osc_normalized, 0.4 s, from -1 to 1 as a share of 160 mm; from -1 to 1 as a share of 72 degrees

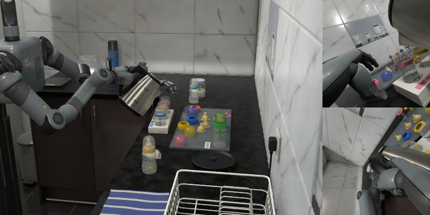R 506 315 259, 7 99 11, 89 -1 -45, 0, tips 39 71 99, 23 42 108, 6 35 71, -13 33 64. L 693 427 86, 50 -50 -71, -67 29 -68, 68, tips 16 -4 123, 27 -88 125, 6 -89 125, -13 -40 67. Base. Camera 837 -1664 727, -8 94 -32, 100 8 -1

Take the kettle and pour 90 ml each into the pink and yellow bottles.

[0.001, 0.004, -0.007, 0.002, 0.003, 0.001, 1.00, 0.000, 0.000, 0.000, 0.000, 0.000, 0.000, 0.000, 0.000, 0.000, 0.000, 0.000, 0.000, -0.002, 0.000, 0.000, 0.000, 0.000, 0.000, -0.42, 0.000, 0.000, 0.000, 0.000, 0.000, 0.000, 0.000, 0.000, 0.000, 0.000, 0.000, 0.000, 0.000, 0.000, 0.000]
